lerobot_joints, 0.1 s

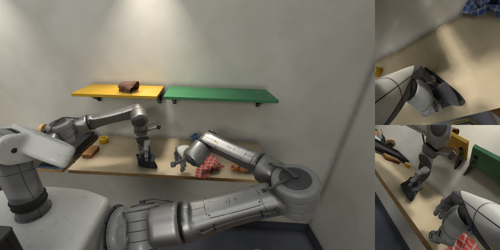R joints 46 106 -39 131 -104 35 -143, 502 -293 68, 29 11 -95, 89 35 31, 38, tips 14 24 134, 25 78 136, 6 78 135, -11 79 131. L joints 95 22 -65 72 -98 98 -97, 568 -117 46, -43 -11 -89, -87 -22 45, 11, tips 16 -35 134, 25 -62 135, 7 -62 135, -11 -57 132. Torso joints 501. Base. Camera -238 -360 622, 91 4 -42, 5 -100 2
{"right_j1.pos": 46.4, "right_j2.pos": 105.8, "right_j3.pos": -39.1, "right_j4.pos": 130.6, "right_j5.pos": -103.5, "right_j6.pos": 35.3, "right_j7.pos": -142.9, "right_grip.pos": 37, "right_thumb_x.pos": 14.1, "right_thumb_y.pos": 23.6, "right_thumb_z.pos": 134.2, "right_index_x.pos": 25.0, "right_index_y.pos": 77.6, "right_index_z.pos": 135.7, "right_middle_x.pos": 6.1, "right_middle_y.pos": 77.7, "right_middle_z.pos": 135.0, "right_ring_x.pos": -11.3, "right_ring_y.pos": 78.5, "right_ring_z.pos": 131.3, "left_j1.pos": 94.7, "left_j2.pos": 21.5, "left_j3.pos": -64.9, "left_j4.pos": 72.2, "left_j5.pos": -97.7, "left_j6.pos": 97.9, "left_j7.pos": -97.4, "left_grip.pos": 10, "left_thumb_x.pos": 16.1, "left_thumb_y.pos": -35.5, "left_thumb_z.pos": 134.2, "left_index_x.pos": 24.7, "left_index_y.pos": -62.2, "left_index_z.pos": 135.4, "left_middle_x.pos": 6.8, "left_middle_y.pos": -62.5, "left_middle_z.pos": 135.1, "left_ring_x.pos": -11.2, "left_ring_y.pos": -57.3, "left_ring_z.pos": 131.6, "t1.pos": 500.9, "forward.pos": 0.0, "left.pos": 0.0, "turn_left.pos": 0.0}

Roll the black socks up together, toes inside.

{"right_j1.pos": 46.4, "right_j2.pos": 105.8, "right_j3.pos": -39.1, "right_j4.pos": 130.6, "right_j5.pos": -103.5, "right_j6.pos": 35.3, "right_j7.pos": -142.9, "right_grip.pos": 36, "right_thumb_x.pos": 14.5, "right_thumb_y.pos": 24.3, "right_thumb_z.pos": 134.5, "right_index_x.pos": 25.2, "right_index_y.pos": 77.9, "right_index_z.pos": 135.4, "right_middle_x.pos": 6.1, "right_middle_y.pos": 78.1, "right_middle_z.pos": 135.0, "right_ring_x.pos": -11.2, "right_ring_y.pos": 78.6, "right_ring_z.pos": 131.3, "left_j1.pos": 94.1, "left_j2.pos": 21.6, "left_j3.pos": -65.2, "left_j4.pos": 70.9, "left_j5.pos": -97.7, "left_j6.pos": 97.8, "left_j7.pos": -96.4, "left_grip.pos": 8, "left_thumb_x.pos": 16.2, "left_thumb_y.pos": -37.1, "left_thumb_z.pos": 133.7, "left_index_x.pos": 24.5, "left_index_y.pos": -61.5, "left_index_z.pos": 134.8, "left_middle_x.pos": 6.8, "left_middle_y.pos": -62.4, "left_middle_z.pos": 134.6, "left_ring_x.pos": -11.2, "left_ring_y.pos": -57.1, "left_ring_z.pos": 131.6, "t1.pos": 500.9, "forward.pos": -0.2, "left.pos": 0.0, "turn_left.pos": 0.0}
